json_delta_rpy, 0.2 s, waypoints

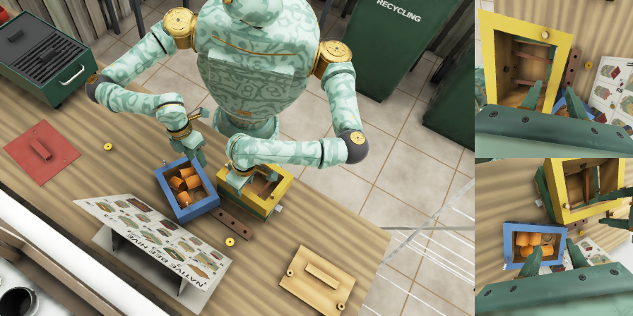R 461 -93 197, 17 37 -91, 40 82 41, 47. L 504 65 175, 4 9 -100, 91 -42 0, 46. Base. Camera 940 78 1175, -47 -5 -88, -22 97 7

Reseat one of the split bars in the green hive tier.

{"right": {"position": {"x": 0.3, "y": 0.7, "z": -0.5}, "rotation": {"roll": 0.0, "pitch": -0.1, "yaw": 0.4}}, "left": {"position": {"x": 0.1, "y": 0.5, "z": -24.8}, "rotation": {"roll": 0.2, "pitch": -0.2, "yaw": -0.1}}, "base": {"forward": 0.0, "left": 0.1, "turn_left": 0.0}}
